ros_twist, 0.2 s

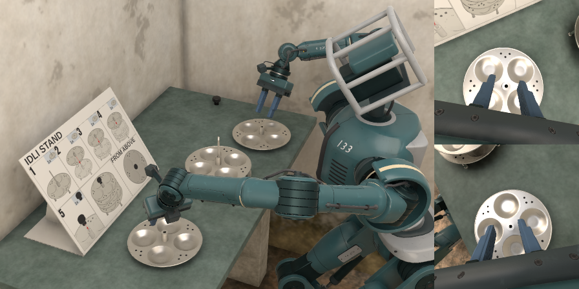R 231 -430 98, 38 33 -87, 65 -76 0, 40. L 588 74 90, 18 -47 -86, -94 -34 -1, 40. Base. Camera 572 1268 1090, -9 -83 -55, -99 11 0

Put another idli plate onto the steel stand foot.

right_twist: {linear: {x: -0.013, y: -0.019, z: -0.010}, angular: {x: 0.00, y: 0.00, z: 0.00}}
right_gripper: {position: 0.040}
left_twist: {linear: {x: 0.000, y: 0.000, z: 0.000}, angular: {x: 0.00, y: 0.00, z: 0.00}}
left_gripper: {position: 0.040}
cmd_vel: {linear: {x: 0.000, y: 0.000}, angular: {z: 0.00}}
